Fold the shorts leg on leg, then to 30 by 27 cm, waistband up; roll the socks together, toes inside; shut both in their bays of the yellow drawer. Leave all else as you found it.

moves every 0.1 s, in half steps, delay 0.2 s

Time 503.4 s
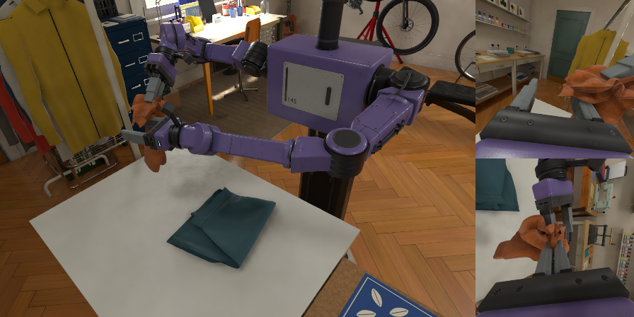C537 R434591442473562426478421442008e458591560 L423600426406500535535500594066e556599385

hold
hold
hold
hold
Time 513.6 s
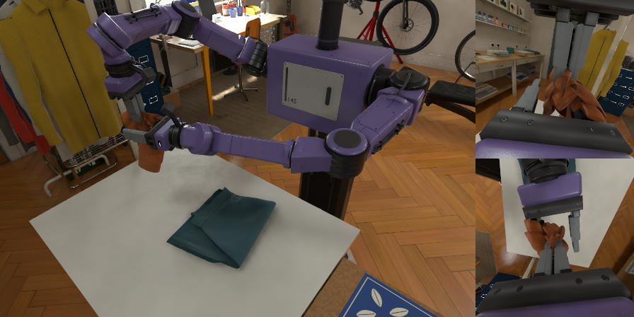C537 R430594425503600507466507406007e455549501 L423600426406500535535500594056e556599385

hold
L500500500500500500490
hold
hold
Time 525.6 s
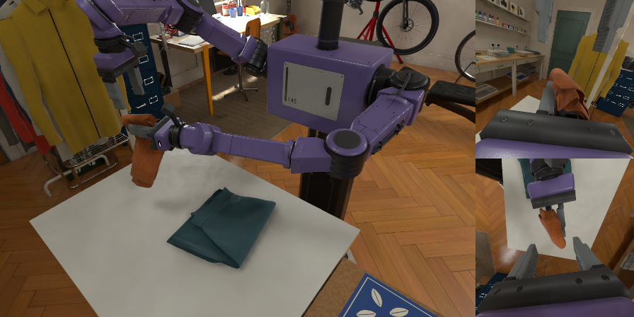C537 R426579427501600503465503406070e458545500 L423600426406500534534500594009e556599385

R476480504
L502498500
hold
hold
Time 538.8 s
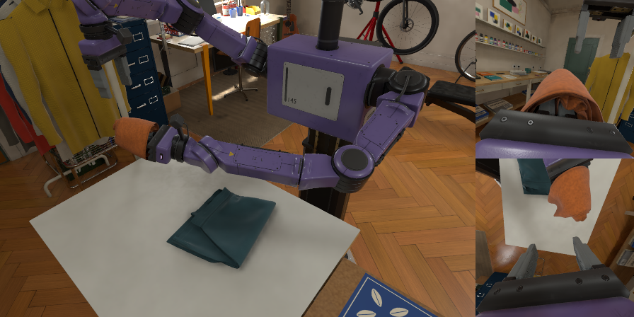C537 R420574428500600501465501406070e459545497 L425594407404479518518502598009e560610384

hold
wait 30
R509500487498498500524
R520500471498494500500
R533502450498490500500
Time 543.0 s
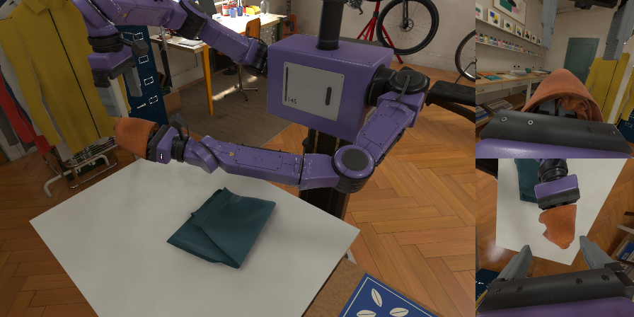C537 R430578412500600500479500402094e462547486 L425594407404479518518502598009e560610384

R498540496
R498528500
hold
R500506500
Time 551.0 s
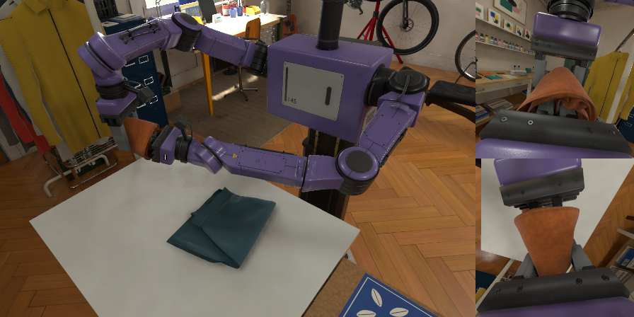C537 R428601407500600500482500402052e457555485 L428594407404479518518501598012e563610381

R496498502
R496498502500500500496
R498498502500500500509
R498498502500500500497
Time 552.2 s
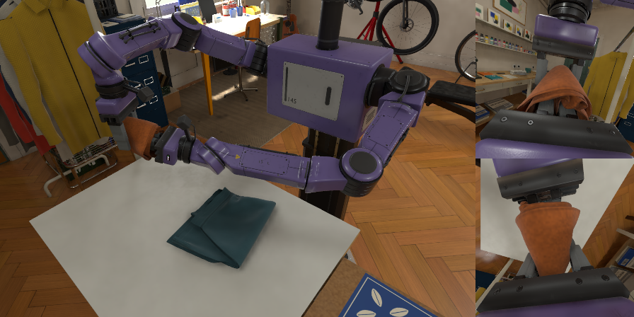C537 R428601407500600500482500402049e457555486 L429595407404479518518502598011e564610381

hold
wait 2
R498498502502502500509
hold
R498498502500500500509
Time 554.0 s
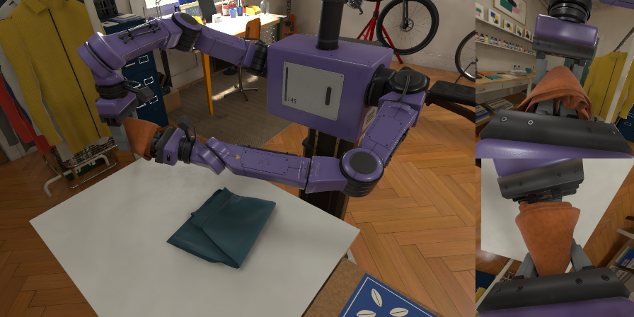C537 R428601407500600500482500402052e457555485 L429595406404479518518502598013e564610380

R500500500500500500514
R500500500500500500508
R500498500500500500497
hold
R502498500500500500497
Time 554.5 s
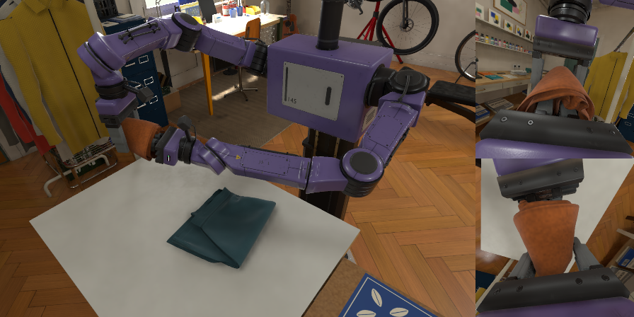C537 R428601407500600500482500402061e457555485 L429595406404479518518502598013e564610380

R502500500
hold
hold
hold
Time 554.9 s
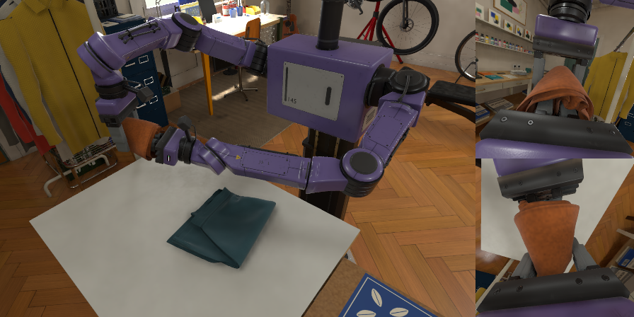C537 R428601407500600500482500402060e457555485 L429595406404479518518502598013e564610380

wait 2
L504500500
L508502499
L514502499
L518502497
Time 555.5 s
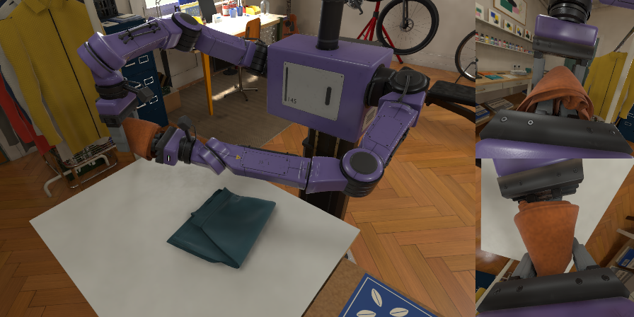C537 R428601407500600500482500402060e457555485 L429595406404479518518502598013e564610380

L518502497
L516504497
L512502499
hold
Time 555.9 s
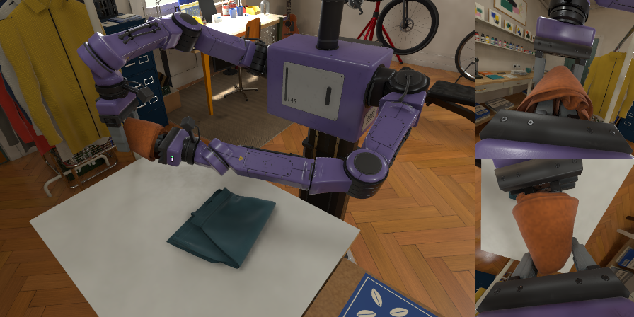C537 R428601407500600500482500402060e457555485 L432595406404479518518502598014e567609378

hold
hold
hold
hold
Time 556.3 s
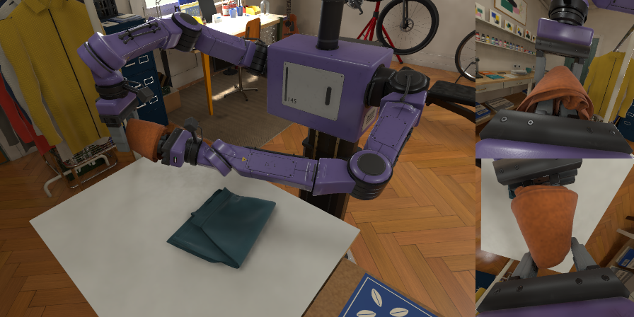C537 R428601407500600500482500402060e457555485 L433596406404479518518502598014e568609378

R500500500500500500497
hold
R500500500500500500497
hold
R500498500500500500497
hold
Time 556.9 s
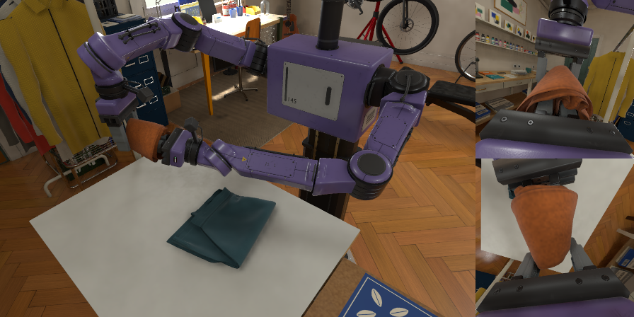C537 R428601407500600500482500402054e457555485 L433596406404479518518502598014e568609378

R500498500500500500497
hold
R502500500500500500497
hold
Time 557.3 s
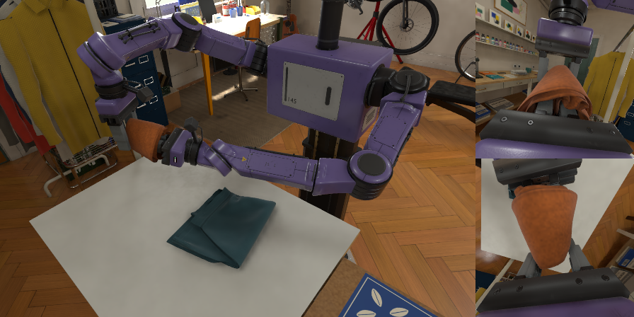C537 R428601407500600500482500402048e457555485 L433596405404479518518502598013e568609378

R500500500500500500497
R500500500
R500500500500500500497
hold
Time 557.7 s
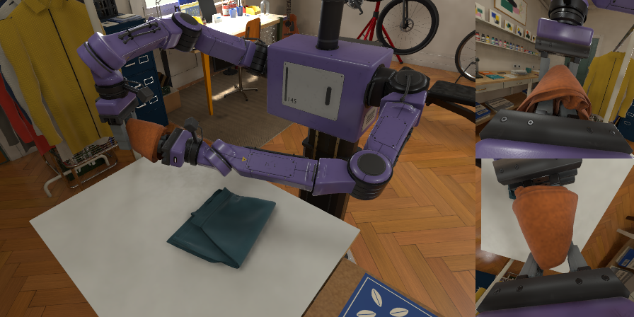C537 R428601407500600500482500402043e457555485 L433596405404479518518502598013e568609378

R502500500500500500497 L500500502
hold
R502500500500500500497
hold
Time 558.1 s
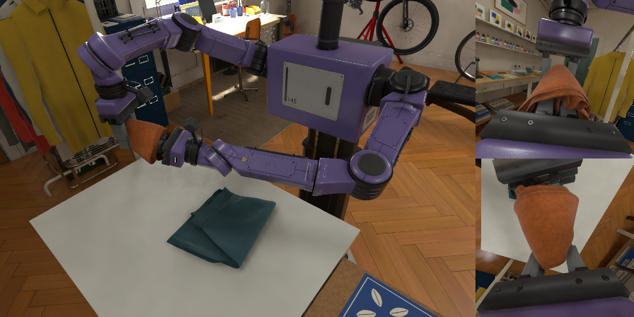C537 R428601407500600500482500402038e457555485 L433596405404479518518502598013e568609377

R502500498500500500497
hold
R502498498498500500497
hold
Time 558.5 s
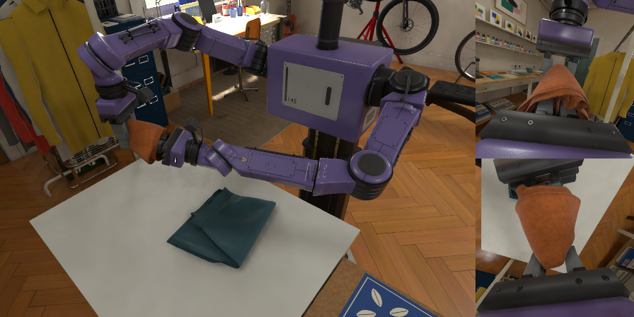C537 R428601407500600500482500402034e457555485 L433596405404479518518502598013e568609377

R502498498498500500497
hold
R502500498500500500497
hold
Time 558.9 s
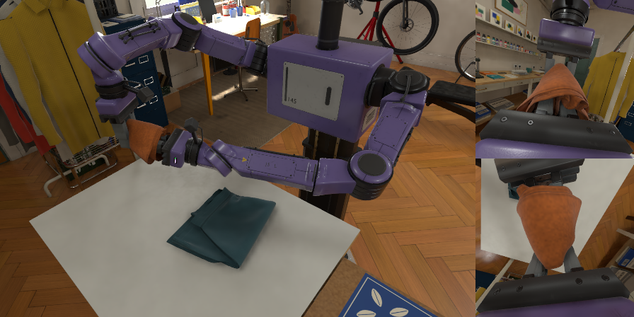C537 R428601407500600500483500402029e457555485 L433596405404479517517502598013e568609377

R502500498500500500497
hold
R502498496498500500497
hold
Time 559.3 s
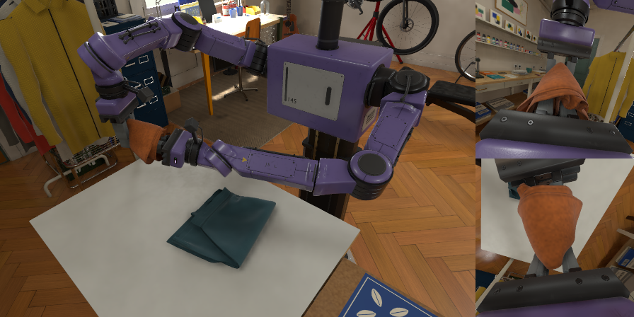C537 R428601407500600500483500402026e457555485 L433596405404479517517502598013e568609377

R502498496498502498497
hold
R504500498500500500497
R504500498500500500500
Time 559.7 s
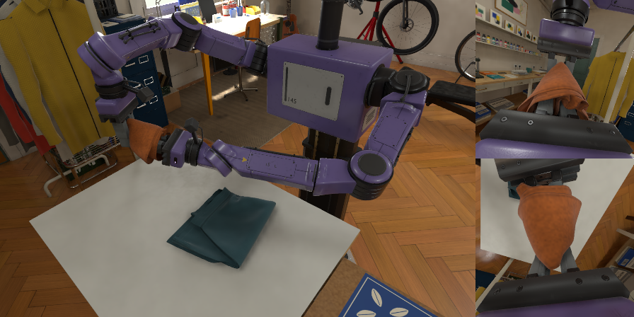C537 R428601407500600500483500402022e457555485 L433596405404479517517502598013e568609377

R504500498500500500497
hold
R504500498500500500497
hold
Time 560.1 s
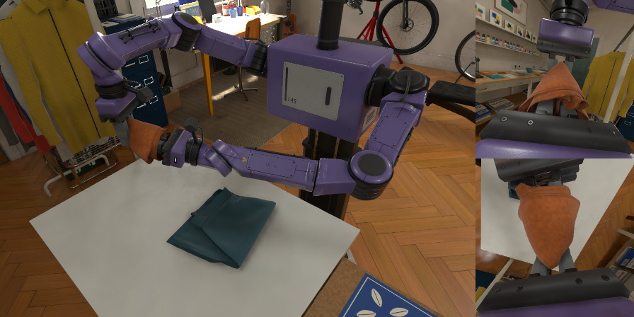C537 R428601407500600500483500402018e457555485 L433596405404479518518502598013e568609377

R504500498500500500497
hold
R504500496498500498497
hold
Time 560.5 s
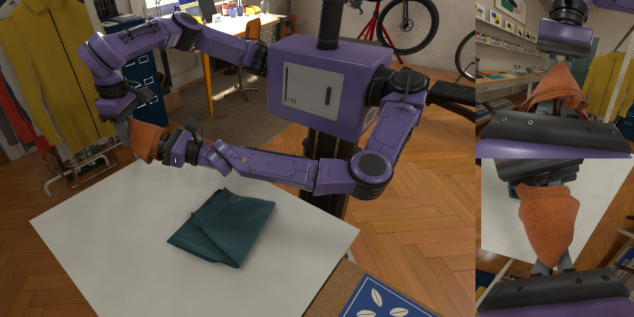C537 R428601407500600501483500402013e457555485 L433596405404479518518502598013e568609377

R502500496498500498497
hold
R504500498500500500497
R504500498
hold
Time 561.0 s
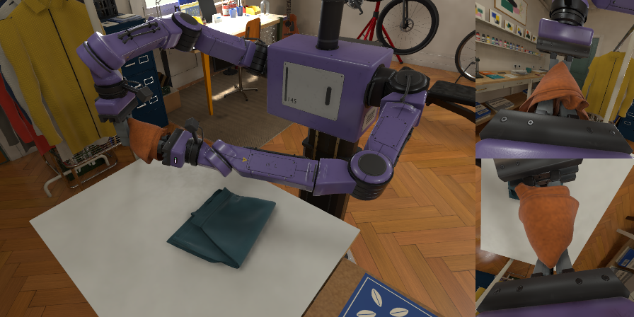C537 R427601407500600500483500402011e457555485 L433596405404479518518502598013e568609377

hold
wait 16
L502498502
L504500502
L508500501
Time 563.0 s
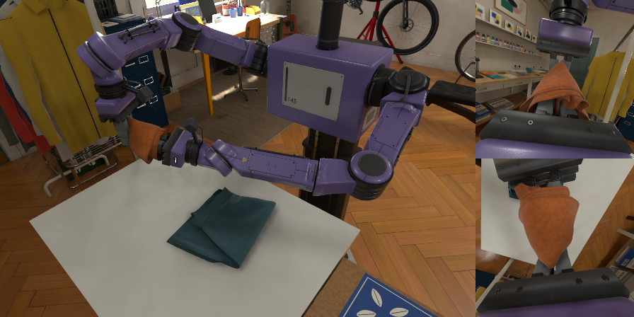C537 R428601407500600500483500402011e457555485 L433596405404479518518502598013e568609377

L512502501
L514502499
L516502497
R500500500500500500497 L518502497
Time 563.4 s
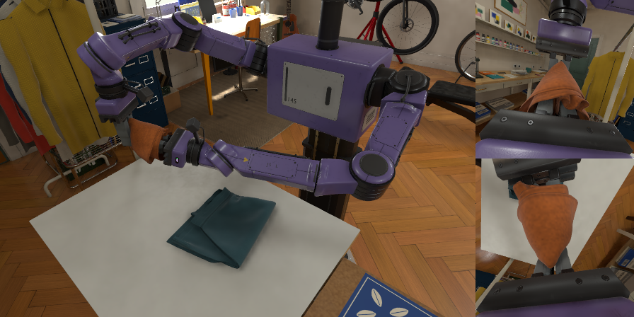C537 R428601407500600500483500402010e457555485 L435596405404479518518502598013e569609376

L518504497
L520504497
L520504497
L518502497
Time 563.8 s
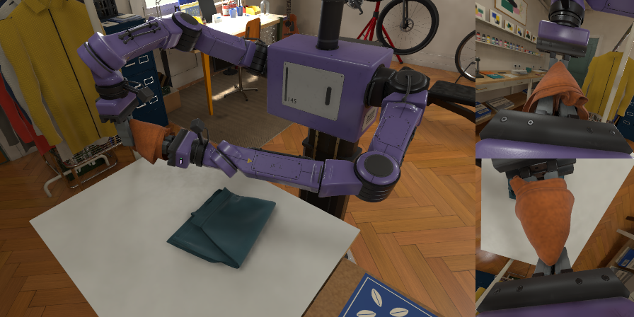C537 R428601407500600500483500402009e457555485 L437596405404479518518502598013e571609375

L514502497
L510502497
hold
hold
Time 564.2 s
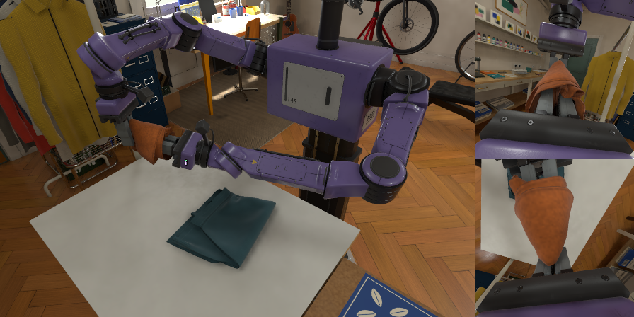C537 R428601407500600500483500402009e457555485 L440597404404479518518502598014e574609373

hold
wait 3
L504500500
L510500499
L518502497
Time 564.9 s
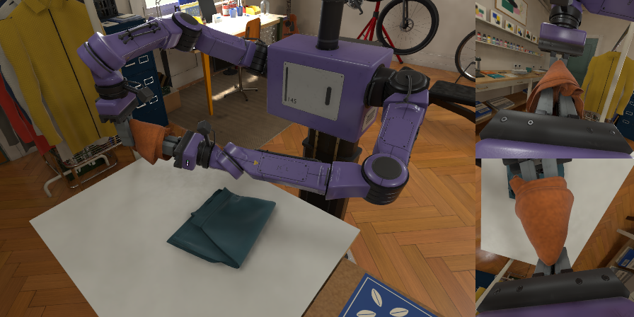C537 R428601407500600500483500402009e457555485 L440597404404479518518502598014e574609373

L524504496
L528506496
L530506496
L534508494
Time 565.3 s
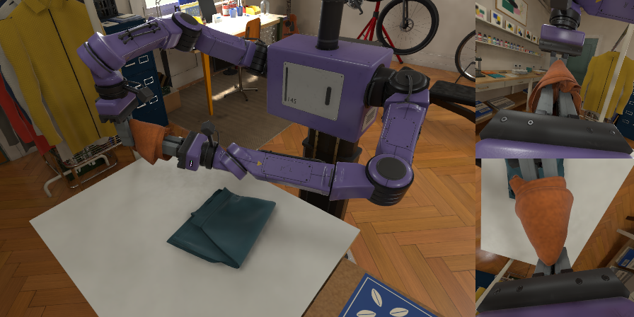C537 R428601407500600500483500402009e457555485 L443598404404479518518502598014e577609372

L536508494
L538508495
L539508493
L541508493
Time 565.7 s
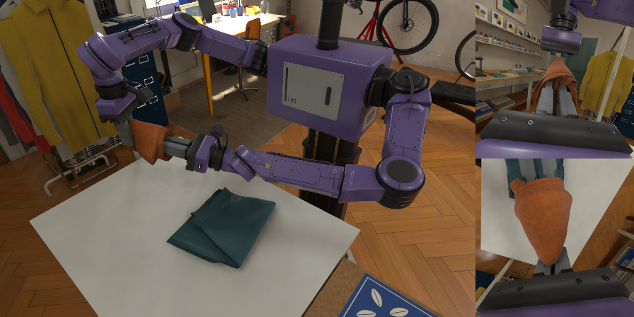C537 R428601407500600500483500402009e457555485 L449599403404479518518502598014e582609370

L541508493
L543506493
L542508495
L539508493
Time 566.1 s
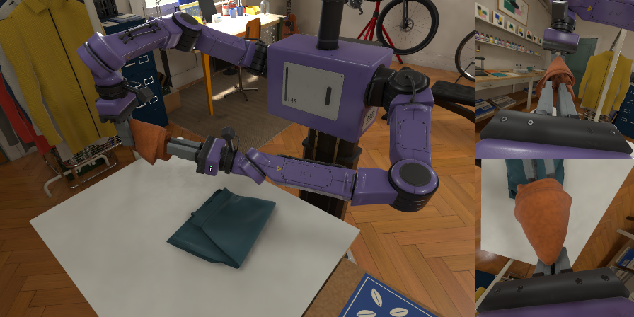C537 R428601407500600500483500402009e457555485 L454600402404479518518501598014e587610368

L534506494
L522504497
hold
hold
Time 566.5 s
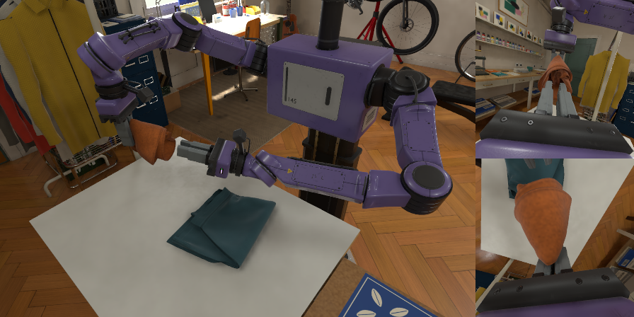C537 R428601407500600500483500402009e457555485 L460602400404479518518502598014e593610367

hold
L498504502500500500517
L494510504
L486516507
L479520511
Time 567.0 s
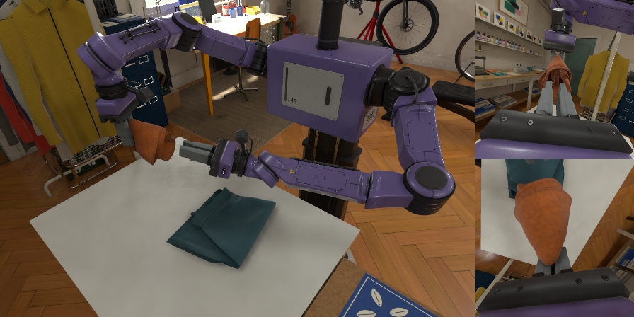C537 R428601407500600500483500402009e457555485 L461602401404479518518502598031e594611367

L473518512
L471516512
L469510512
L467504510
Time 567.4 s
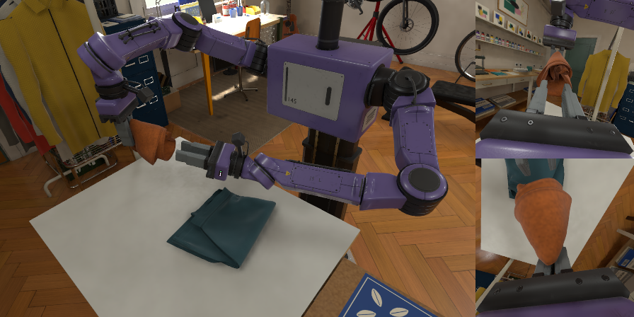C537 R428601407500600500483500402009e457555485 L458605402404479518518502598031e590613368

L467498508
L468494506
L472492504
L478492505
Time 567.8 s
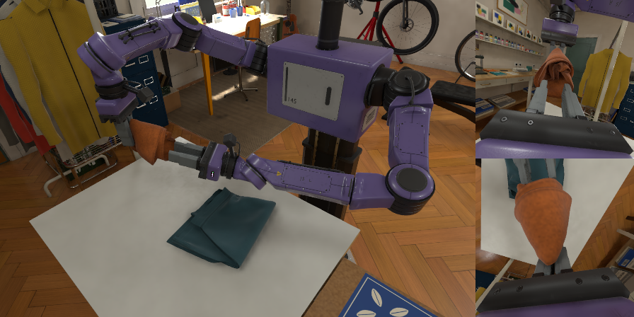C537 R428601407500600500483500402009e457555485 L453605404404479518518501598031e585614370

L486494501
hold
hold
hold
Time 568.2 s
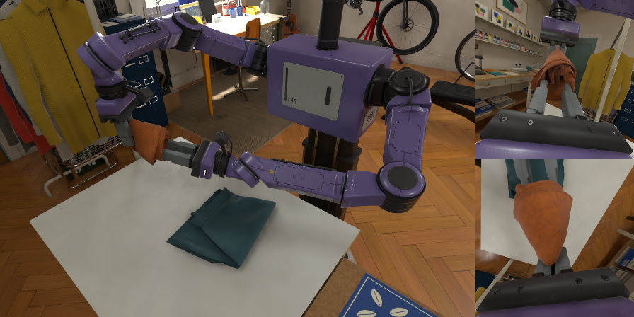C537 R428601407500600500483500402009e457555485 L449604404404479518518501598031e583613371

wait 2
L504502498500500500494
L508504497
L514506495
L514508493
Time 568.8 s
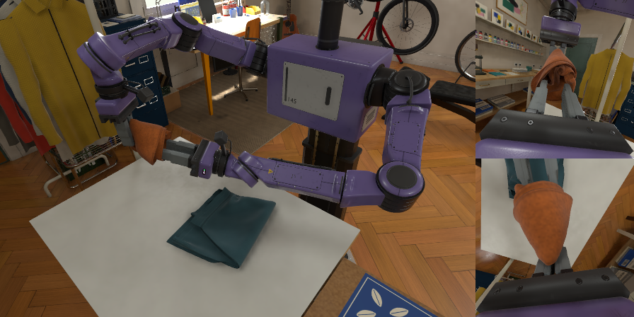C537 R428601407500600500483500402009e457555485 L449604404404479518518501598031e583613371

L512506493
hold
L500502498
L492500501
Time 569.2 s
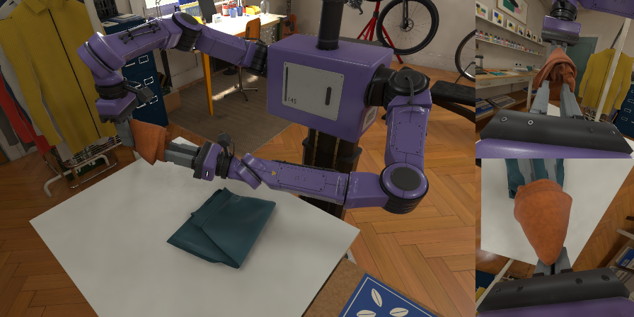C537 R428601407500600500483500402009e457555485 L451606403404479518518501598025e585614370

L486498503
L480496505
L478494503
L480494503
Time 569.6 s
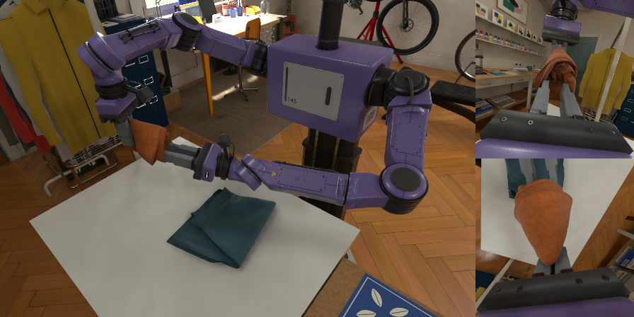C537 R428601407500600500483500402009e457555485 L450606403404479518518501598025e583614371

L486494503
hold
hold
hold
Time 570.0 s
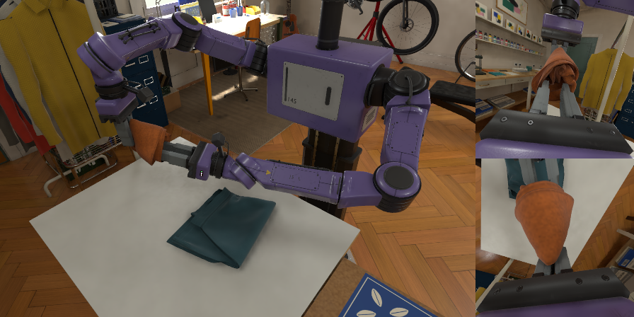C537 R428601407500600500483500402009e457555485 L447605403404479518518501598025e581614372

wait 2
L498498500
L498494502
L494490502
L492488501
L488486501
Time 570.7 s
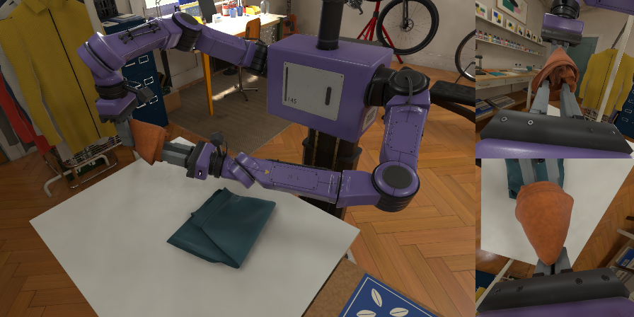C537 R428601407500600500483500402009e457555485 L447604404404479518518501598025e581613372

L488486503
L486484503
L486484503
L484486503
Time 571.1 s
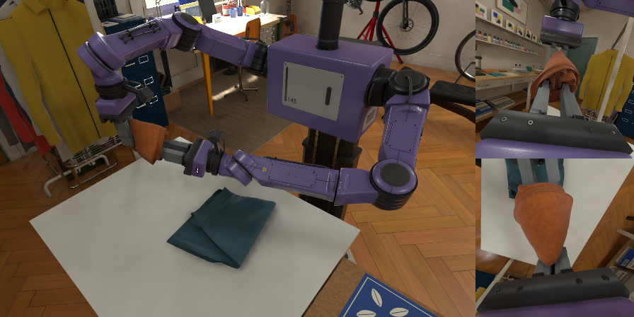C537 R428601407500600500483500402009e457555485 L445602404404479518518501598025e579612372

L486488503
L486490503
L490492501
hold
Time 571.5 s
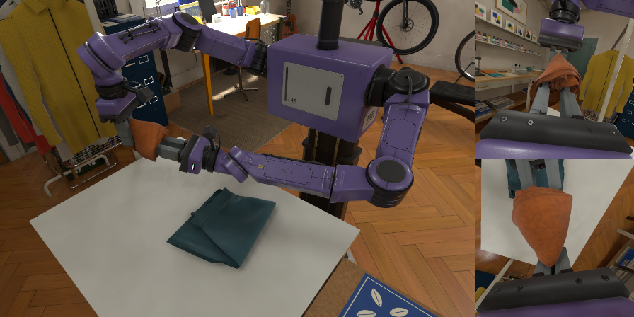C537 R428601407500600500483500402009e457555485 L443600404404479518518501598025e577610373

hold
L498498500
hold
hold
